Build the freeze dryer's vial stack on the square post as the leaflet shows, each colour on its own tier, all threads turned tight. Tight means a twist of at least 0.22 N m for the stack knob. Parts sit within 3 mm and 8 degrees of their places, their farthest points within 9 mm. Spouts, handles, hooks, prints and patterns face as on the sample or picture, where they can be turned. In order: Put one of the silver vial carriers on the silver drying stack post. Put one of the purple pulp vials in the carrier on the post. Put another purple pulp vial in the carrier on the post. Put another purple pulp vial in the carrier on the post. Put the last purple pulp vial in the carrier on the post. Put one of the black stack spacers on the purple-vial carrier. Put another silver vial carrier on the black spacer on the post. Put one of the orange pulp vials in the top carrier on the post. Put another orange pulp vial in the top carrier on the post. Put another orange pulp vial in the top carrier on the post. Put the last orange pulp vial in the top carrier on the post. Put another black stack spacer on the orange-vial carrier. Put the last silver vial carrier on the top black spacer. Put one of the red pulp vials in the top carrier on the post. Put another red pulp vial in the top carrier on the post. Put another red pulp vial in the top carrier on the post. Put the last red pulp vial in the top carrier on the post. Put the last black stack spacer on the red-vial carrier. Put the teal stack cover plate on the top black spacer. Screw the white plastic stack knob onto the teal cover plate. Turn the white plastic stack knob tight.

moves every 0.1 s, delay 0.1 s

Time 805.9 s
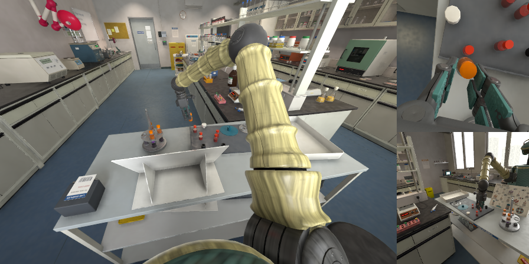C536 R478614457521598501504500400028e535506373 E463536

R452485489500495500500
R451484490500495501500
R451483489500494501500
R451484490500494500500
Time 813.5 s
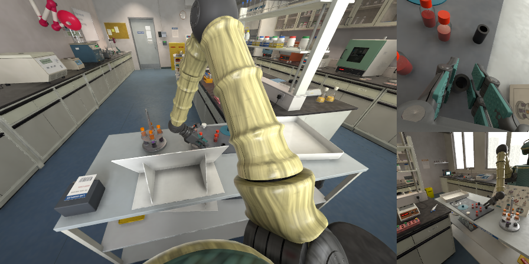C536 R508638409568572515521501402026e508492357 E463536

R492472500500497500500e509485487
R484462501500495500500e510480482
R475458503500492500500e505479479
R469459505500489499500e501481478
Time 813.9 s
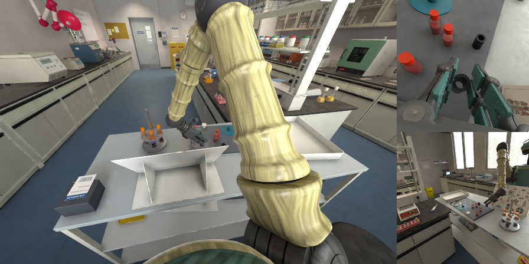C536 R504627410567572518525501403026e511485351 E463536

R464461506500487499500
R463463506500487500500
R461464506500487500500
R461466506500487500500e498490486
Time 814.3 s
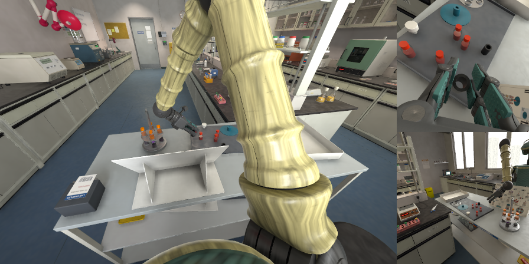C536 R490610412563572530542501409026e511477342 E463536

R460467507500487500500e499492488
R459468507500487500500e498493489
R459468507500486500500
R459468506501486500500
